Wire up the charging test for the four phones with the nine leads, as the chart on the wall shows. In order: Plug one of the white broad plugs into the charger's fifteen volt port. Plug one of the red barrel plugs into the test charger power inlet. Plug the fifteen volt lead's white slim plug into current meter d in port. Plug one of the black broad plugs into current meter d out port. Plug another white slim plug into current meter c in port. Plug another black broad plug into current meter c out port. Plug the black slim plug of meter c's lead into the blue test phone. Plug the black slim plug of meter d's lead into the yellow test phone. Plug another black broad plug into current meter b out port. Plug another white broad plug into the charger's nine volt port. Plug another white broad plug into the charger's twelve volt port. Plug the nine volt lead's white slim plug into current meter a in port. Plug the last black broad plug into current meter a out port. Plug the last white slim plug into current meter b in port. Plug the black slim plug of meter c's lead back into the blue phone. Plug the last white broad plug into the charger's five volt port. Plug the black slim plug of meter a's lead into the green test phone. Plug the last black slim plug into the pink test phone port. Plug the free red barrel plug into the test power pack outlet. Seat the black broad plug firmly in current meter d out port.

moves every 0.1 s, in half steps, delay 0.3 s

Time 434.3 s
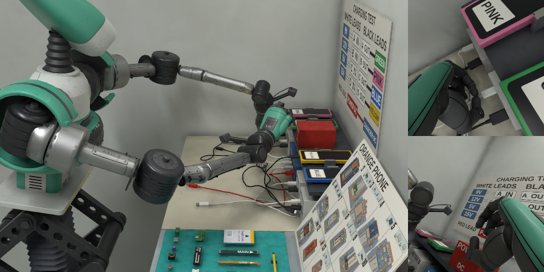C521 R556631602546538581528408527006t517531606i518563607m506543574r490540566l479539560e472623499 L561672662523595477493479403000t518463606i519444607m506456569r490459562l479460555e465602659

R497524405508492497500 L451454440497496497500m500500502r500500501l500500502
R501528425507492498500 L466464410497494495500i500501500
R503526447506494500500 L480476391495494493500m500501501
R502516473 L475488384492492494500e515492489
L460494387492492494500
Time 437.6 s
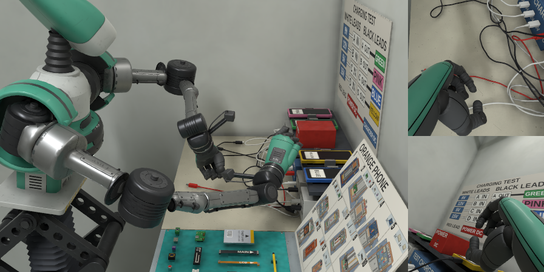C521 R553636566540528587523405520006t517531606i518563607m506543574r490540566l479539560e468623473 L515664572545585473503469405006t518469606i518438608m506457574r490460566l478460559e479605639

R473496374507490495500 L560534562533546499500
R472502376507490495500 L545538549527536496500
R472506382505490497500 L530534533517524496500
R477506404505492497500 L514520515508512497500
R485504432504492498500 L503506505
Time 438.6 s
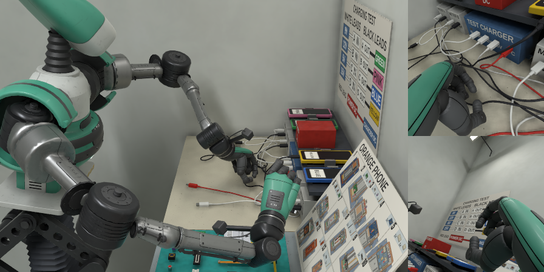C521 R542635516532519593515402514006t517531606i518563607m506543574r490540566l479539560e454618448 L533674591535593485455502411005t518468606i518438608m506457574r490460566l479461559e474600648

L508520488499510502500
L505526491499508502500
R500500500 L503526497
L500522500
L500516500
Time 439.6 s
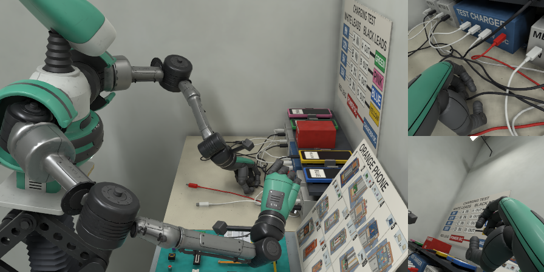C521 R542635517531518593515402514006t517531606i518563607m506543574r490540566l479539560e454618448 L534682589533593482451501413008t518470606i518436608m506457574r490460566l479461559e475603646

hold
Li500505500
Li500505500
L500500500i500505500
Lt500499501i501505500
Lt500498501i501505500
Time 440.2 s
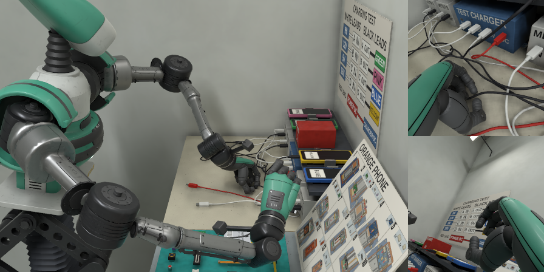C521 R542635517531518593515402514006t517531606i518563607m506543574r490540566l479539560e454618448 L534682589533593482451501413001t518465606i518441608m506457574r490460566l479461559e475604646

Lt499497501
Lt499497500
Lt499496500i500502499
Lt500496500i501504499
Lt500496500i500504499
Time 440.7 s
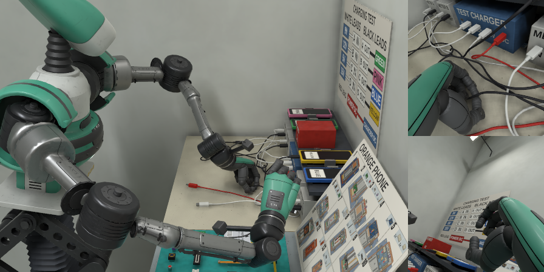C521 R542635517531518593515402514006t517531606i518563607m506543574r490540566l479539560e454618448 L534682589533593482451501413000t518462607i520448608m506457574r490460566l479461559e475604646

Lt500496500
Lt500495500
hold
Lt500495499i501503498
Lt500494499
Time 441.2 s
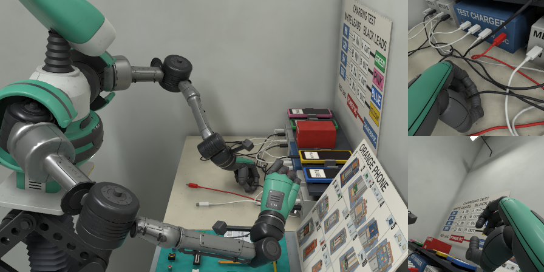C521 R542635517531518593515402514006t517531606i518563607m506543574r490540566l479539560e454618448 L534682589533593482451501413000t518460607i519450608m506457574r490460566l479461559e475604646

L504492498
L511474491503500500500
L517460480t501497497i500505497m500500499
L518460473500498500500t502494495i501507495m500500497r500500497l500500497
L520464467t502495496i501506496
L521470463500496500500m500500497r500500497
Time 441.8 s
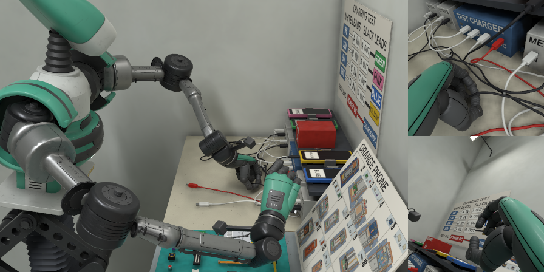C521 R542635517531519593515402514006t517531606i518563607m506543574r490540566l479539560e454618448 L535678588533593483451502413000t516458608i520448609m506457574r490460566l479461559e476603646

L522476459500494500500m500500497r500500497l501499498
L522480456500494500500m500500497r500500497l501499498
L522482456500492500500m500500497r500500497l500499498
L522486456500490500500m500500497r500499497l500500498
L521492454500490500500t501493496i501507496m500500497l500500498
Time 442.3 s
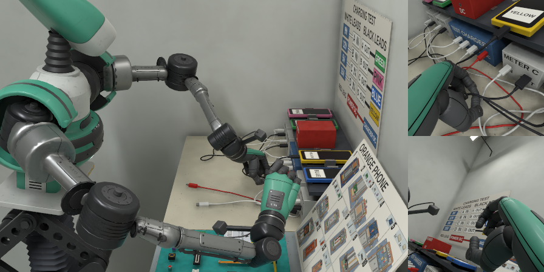C521 R542635517531519593515402514006t517531606i518563607m506543574r490540566l479539560e454618448 L541670579534593485454502411000t517458607i519449608m506457570r490460562l479460556e480600638

L519494456498492499500m500500497r500499498l500499498
L514496468500494497500t502492495i502508495m500500497r499499498l500499498
L507498485t502491495i502509495m500499498
L501500498500500500500t502490494i502509494m500499498r500499498l500499499
L499500502m500499499
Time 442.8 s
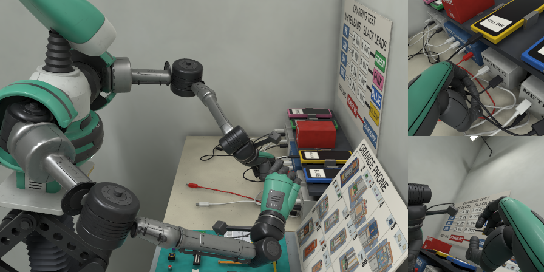C521 R542635517531518593515402514006t517531606i518563607m506543574r490540566l479539560e454618448 L547668567535593487461502408000t517458607i519449608m507457565r490459558l478459553e485601624

Lm500499499r500499499l500500499
hold
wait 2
L500498500
hold
hold
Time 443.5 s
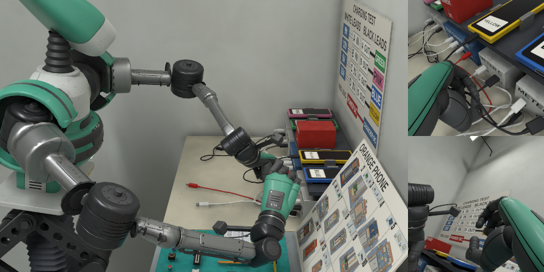C521 R542635517531518593515402514006t517531606i518563607m506543574r490540566l479539560e454618448 L548668566535593487462502408000t517458607i519449608m507455563r490457556l478458551e485602622

hold
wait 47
L502484501500496500500
L502468504500494500500
L503458503500492500500
L502460504500492500500
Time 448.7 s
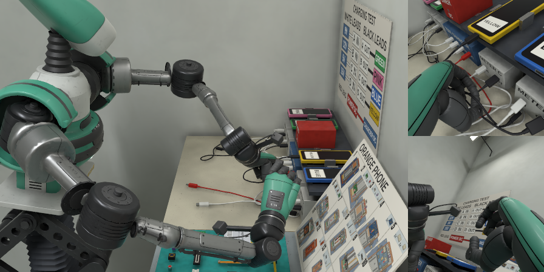C521 R542635517531518593515402514006t517531606i518563607m506543574r490540566l479539560e454618448 L548667566535593488462502407000t517458607i519449608m507455563r490457556l478458551e485601622

L503460503500492500500
L503460503500492500500
L503460500500492500500
L504460498500494500500
L504460498500494500500
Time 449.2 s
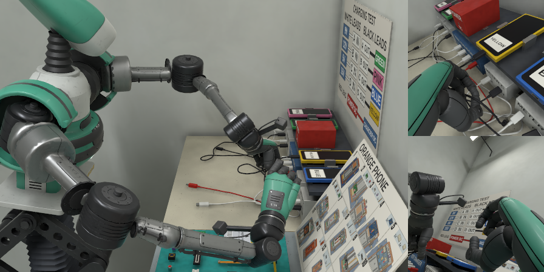C521 R542635517531518593515402514006t517531606i518563607m506543574r490540566l479539560e454618448 L549657567536593490469502405000t517458607i519449608m507455563r490457556l478458551e486598622

L501460498500494500500
L500462500500496500500
L498462499
L498460499500498500500
L498460499e497468500
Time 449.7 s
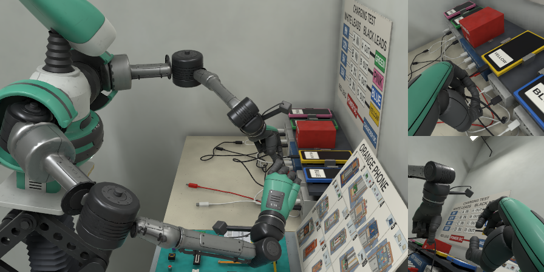C521 R542635517531518593515402514006t517531606i518563607m506543574r490540566l479539560e454618448 L549646567537593492475502403000t517458607i519449608m507455563r490457556l478458551e486593620

L500460500e497458497
L499464502e497466497
L497478500
hold
hold
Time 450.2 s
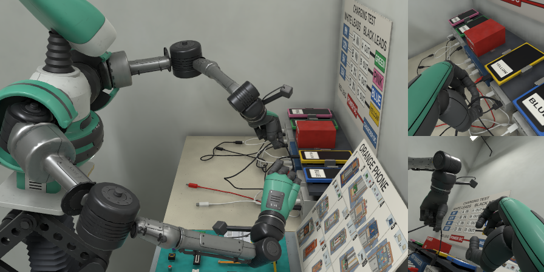C521 R542635517531518593515402514006t517531606i518563607m506543574r490540566l479539560e454618448 L549636567537593492476502403000t517458607i519449608m507455563r490457556l478458551e486586620

hold
L500498500
hold
hold
hold
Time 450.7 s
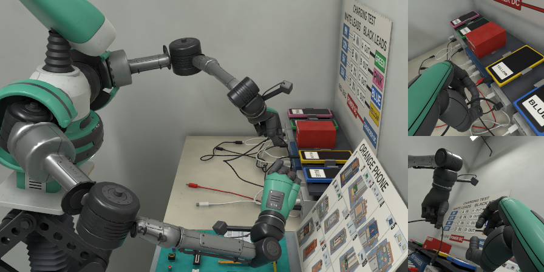C521 R542635517531518593515402514006t517531606i518563607m506543574r490540566l479539560e454618448 L549634567537593493476502403000t517458607i519449608m507455563r490457556l478458551e485584620

hold
hold
hold
hold
hold
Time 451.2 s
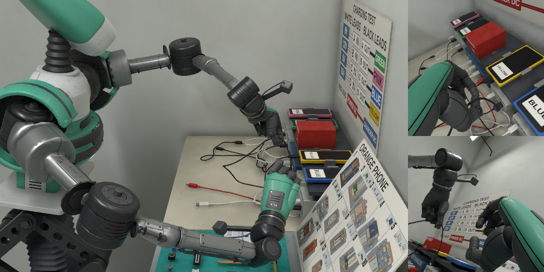C521 R542635517531518593515402514006t517531606i518563607m506543574r490540566l479539560e454618448 L549634567537593493476502403000t517458607i519449608m507455563r490457556l478458551e485584620

hold
hold
hold
hold
hold
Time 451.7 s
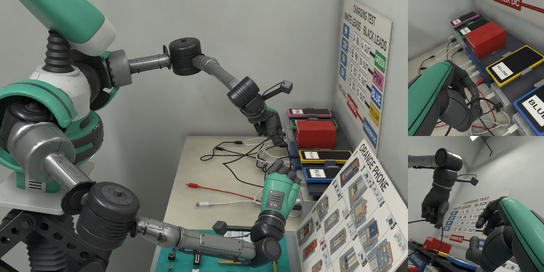C521 R542635517531518593515402514006t517531606i518563607m506543574r490540566l479539560e454618448 L549634567537593493476502403000t517458607i519449608m507455563r490457556l478458551e485584620

hold
hold
hold
hold
hold
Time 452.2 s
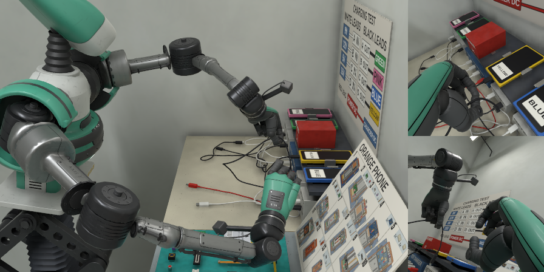C521 R542635517531518593515402514006t517531606i518563607m506543574r490540566l479539560e454618448 L549634567537593493476502403000t517458607i519449608m507455563r490457556l478458551e485584620

hold
hold
hold
hold
hold
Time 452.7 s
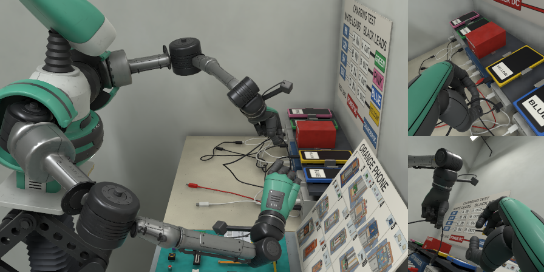C521 R542635517531518593515402514006t517531606i518563607m506543574r490540566l479539560e454618448 L549634567537593493476502403000t517458607i519449608m507455563r490457556l478458551e485584620

hold
hold
hold
hold
hold
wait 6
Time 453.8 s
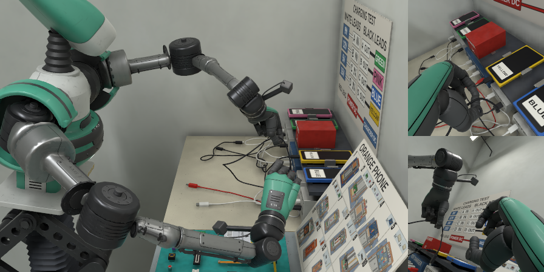C521 R542635517531518593515402514006t517531606i518563607m506543574r490540566l479539560e454618448 L549634567537593493476502403000t517458607i519449608m507455563r490457556l478458551e485584620

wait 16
L479504516e494484519
L459508533500498500500e487468536
L450510544500496500500e482464545
L450512546499494502500e481468544
L457518553499494502500e479474546
L466522561500494503500
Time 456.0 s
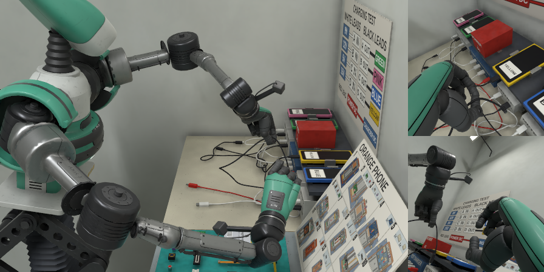C521 R542635516531518593515402514006t517531606i518563607m506543574r490540566l479539560e454618448 L544636571537592493476502403000t517458607i519449608m507455563r490457556l478458551e484581624

L478530568502492501500
L486532572502492501500
L489532572500492500500
L486532569500490500500
L482534558500490500500
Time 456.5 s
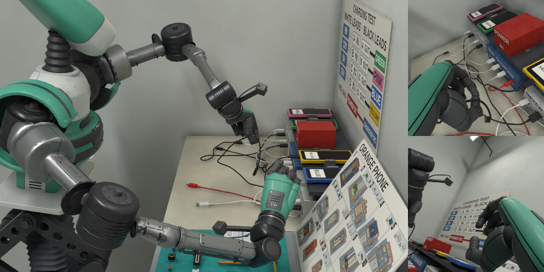C521 R542635517531518593515402514006t517531606i518563607m506543574r490540566l479539560e454618448 L534642587537593495482502402000t517458607i519449608m507455563r490457556l478458551e479576637

L478536547502492501500
L472538536502492501500
L465536528500494500500
L460532519500496500500
L457528510
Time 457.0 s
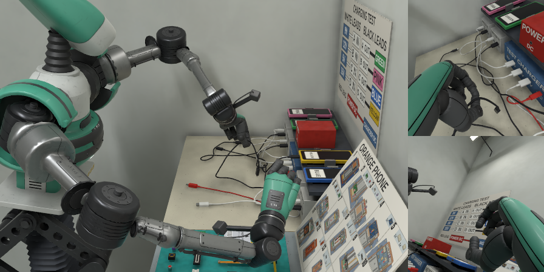C521 R542635517531518593515402514006t517531606i518563607m506543574r490540566l479539560e454618448 L530651603537593498490501401000t517458607i519449608m507455563r490457556l478458551e473581648

L455526504
L456526502
L457530500e498508506
L459534502
L465538501t502492495i502508495
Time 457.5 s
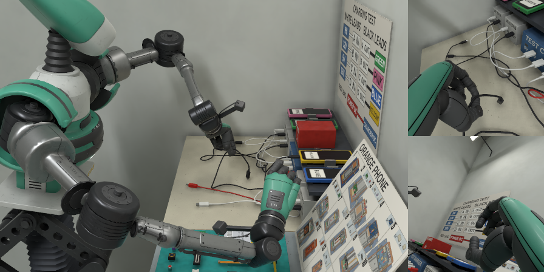C521 R542635517531518593515402514006t517531606i518563607m506543574r490540566l479539560e454618448 L519659606537593498492501400000t517458607i519449608m507455563r490457556l478458551e470585653

L467542501t501494496i501506496e502528501
L473540498t501495497i501505497m500500501l501500501
L477538499r500500501
L481538497m500501502
L483538499r500500501
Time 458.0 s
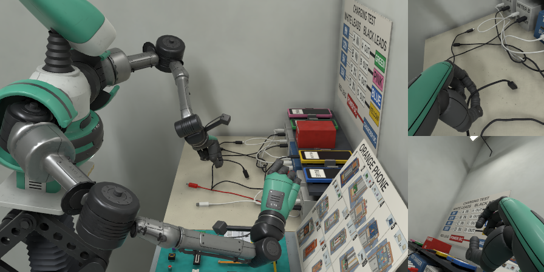C521 R542635517531518593515402514006t517531606i518563607m506543574r490540566l479539560e454618448 L509670607537593498492501400000t517459607i519449608m507455563r490457556l478458551e470589654

L487536500l500501501
L489532498
L493518499
L497506500
hold
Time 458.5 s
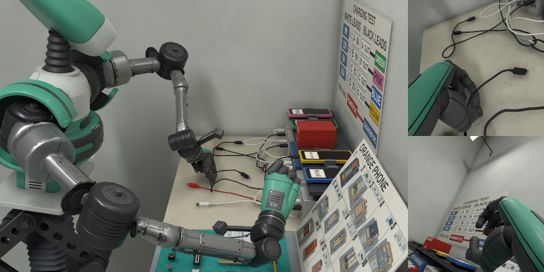C521 R542635517531519593515402514006t517531606i518563607m506543574r490540566l479539560e454618448 L504680606537593498492501400000t517459607i519449608m507456565r490457557l478459552e472595652

hold
hold
Lm500500501r500500501
Lt501500499i500499499m500500502r500500502l501500502
Lt500510501i498487500m500500504r500502504l501502503
Lt500518500i498480500r500502506l501501505
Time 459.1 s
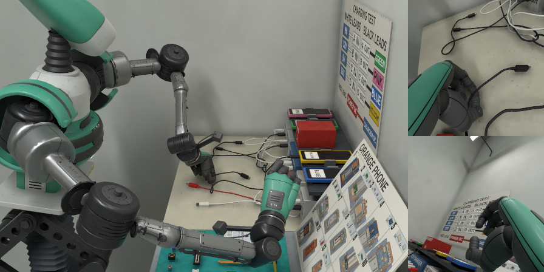C521 R542635517531518593515402514006t517531606i518563607m506543574r490540566l479539560e454618448 L504681606537593498492501400000t517459607i519449608m507456565r490457557l478459552e472596652

Lt500516499i498482500m500502505l500500504
Lt500512500m500500506r500501505l500500503
Lt500506499r500500502l500500502
Lt500503500r500500502
hold
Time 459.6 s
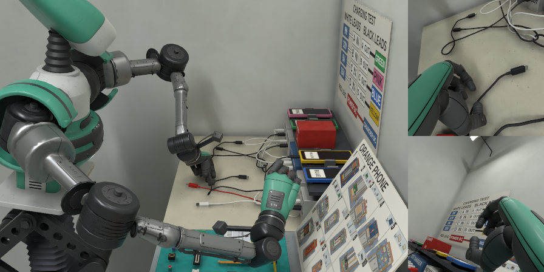C521 R542635517531518593515402514006t517531606i518563607m506543574r490540566l479539560e454618448 L504681606537593498492501400014t517473607i517431608m507456569r490460563l479461557e472596652

hold
hold
hold
hold
hold
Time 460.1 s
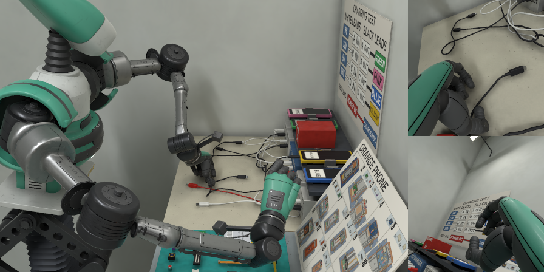C521 R542635517531518593515402514006t517531606i518563607m506543574r490540566l479539560e454618448 L504681606537593498492501400022t517479606i517428608m507456574r490460566l479461559e472596652

hold
L499494502
L500486503
L502476504
L506466505
L518458507497506500500
L532458512494514500500
L545472518492520501500
L553490524489520501500
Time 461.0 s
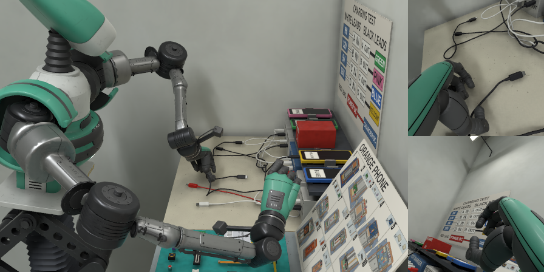C521 R542635517531518593515402514006t517531606i518563607m506543574r490540566l479539560e454618448 L504676607537593498492501400022t517479606i517428608m507456574r490460566l479461559e471594654

L552498526490520502500
L544498522493518502500
L526498512496510499500
hold
hold
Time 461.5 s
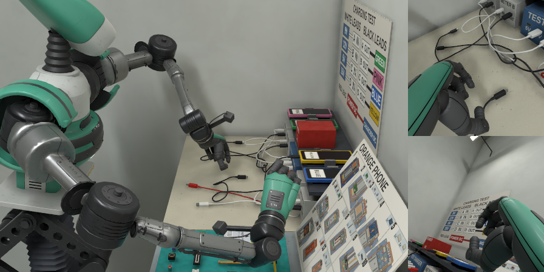C521 R542635517531518593515402514006t517531606i518563607m506543574r490540566l479539560e454618448 L516671611534593485476493403022t517479606i517428608m507456574r490460566l479461559e462590662

hold
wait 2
L497500500
hold
hold
L500500500
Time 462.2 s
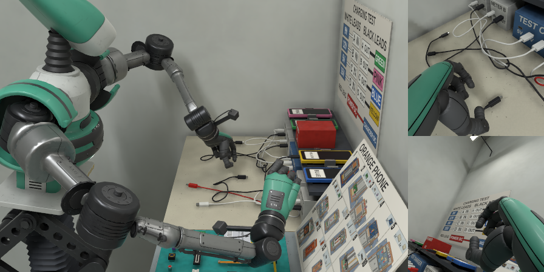C521 R542635517531518593515402514006t517531606i518563607m506543574r490540566l479539560e454618448 L519671613534592482472492404022t517479606i517428608m507456574r490460566l479461559e460590664

hold
L501504498503496500500t500497500i500503500
L506518490514478499500t501492500i501505500
L513532479527462496500t501490500i501505500e589514408
L510536479521472497500t500497500i500505500e569516422
L503532490i500505500
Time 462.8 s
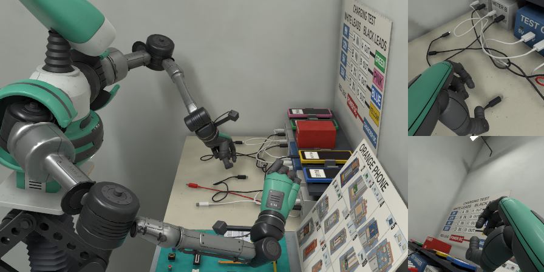C521 R542635517531519593515402514006t517531606i518563607m506543574r490540566l479539560e454618448 L519672613535593485475493403020t517478606i517429608m507456574r490460566l479461559e461590664

L499526502501498498500t499501500i500504500
L497520503t500499500
L497512500t500496500
L500508500t501498499i501504499r500500499
L501504498t500499500i500501500
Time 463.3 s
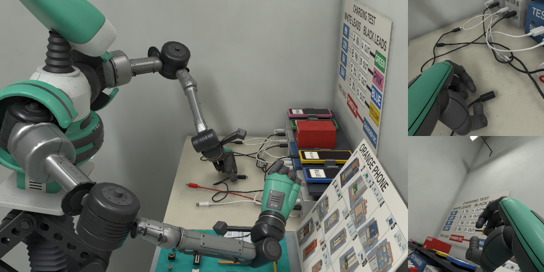C521 R542635517531519593515402514006t517531606i518563607m506543574r490540566l479539560e454618448 L521680611538593502491505401010t517472607i518437608m507456574r490460566l479461559e474594650

Lt500499499i500502499
Lt500499500i500499500
Li500499500
Lr500500501
hold
L500498500
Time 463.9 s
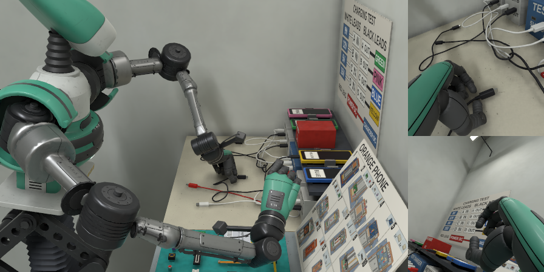C521 R542635517531518593515402514006t517531606i518563607m506543574r490540566l479539560e454618448 L521682610538593502491505401006t517468606i518439607m507456574r490460566l479461559e474595649

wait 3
Lt500496500i500505500
hold
Lt500496500
Li501505500
Lt500498500i501505500
Li501505500
Lt500498500i500504500
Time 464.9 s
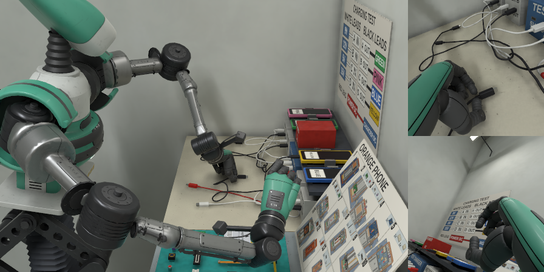C521 R542635517531518593515402514006t517531606i518563607m506543574r490540566l479539560e454618448 L521682610538593502491505401000t518465606i518442608m507456574r490460566l479461559e474595649

Lt500498498i500504497r500500499
Lt501489494i502512493m500500497r500500497l500500498
Lt503481488i504518487
Lt503480488i504518487m500500497r500500497l501500497
L500498500t503480487m500500497r500500497
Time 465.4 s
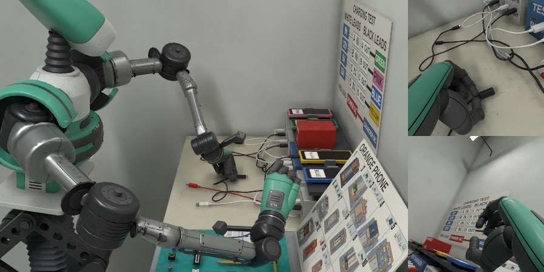C521 R542635517531518593515402514006t517531606i518563607m506543574r490540566l479539560e454618448 L521682610538593502491505401000t517463606i519447608m507456574r490460566l479461559e474595649

Lt503481489i503516489m500500497r500500497l501499498
Lt503484491i503514491m500500497r500500497l500500498
Lt502487493i502511493m500500497r500500497l500500498
Lt502490494i502509494m500500497r500499498l500499498
Lt501493496i501506496m500500499l500499499
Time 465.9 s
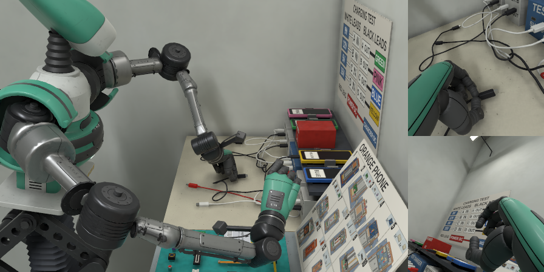C521 R542635517531518593515402514006t517531606i518563607m506543574r490540566l479539560e454618448 L521681610538593502491505401000t517462606i520449607m507456569r490460562l479460556e474595649

L499496502t501495498i501504498m500500501r499499501l500500501
L496488502m500500503r500500502l500501502
L493482499t501494497i501505497
L492480501t502493496i501506496
L494486500t502492496i501507496
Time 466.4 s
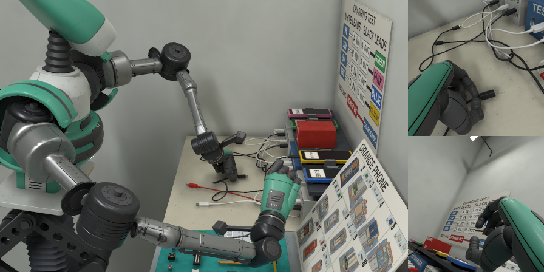C521 R542635517531518593515402514006t517531606i518563607m506543574r490540566l479539560e454618448 L521681611538593502491505401000t517463607i519449608m507456566r490459559l479459554e474594649

L497492500
Lt502491495i501508495
hold
Lt502490494i501509494
hold
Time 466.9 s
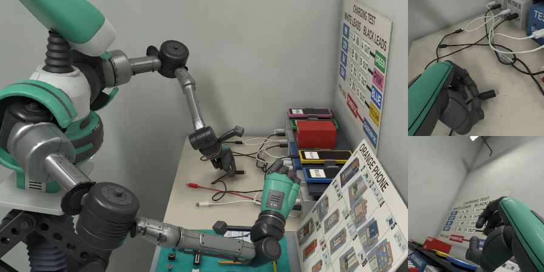C521 R542635517531518593515402514006t517531606i518563607m506543574r490540566l479539560e454618448 L520678611538593502491505401000t517463607i520449608m507456569r490459561l478460555e473593651

L501480498499500502500t502489494i501509494m500500499r499499499l500499499
L501448496t502491496i501507496
L503416490494500500500
L506396481490498499500
L509388471486498501500t502490495i502508495l501501501
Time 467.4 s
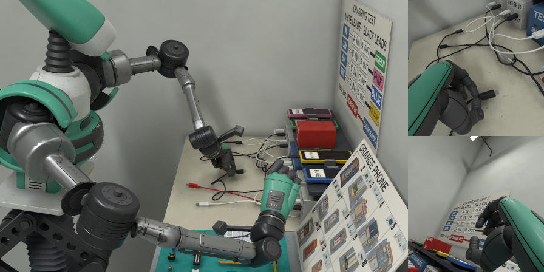C521 R542635517531518593515402514006t517531606i518563607m506543574r490540566l479539560e454618448 L520676611537593501491505401000t517463607i519449608m507456569r490459561l478460555e473592651

L515390461479500503500e486458507
L522416440468500504500t502489494i502509494l501500500e497468495
L532452417458498503500e511488483
L539482399449498504500t502488493i502511493e521502476
L541498393446498504500
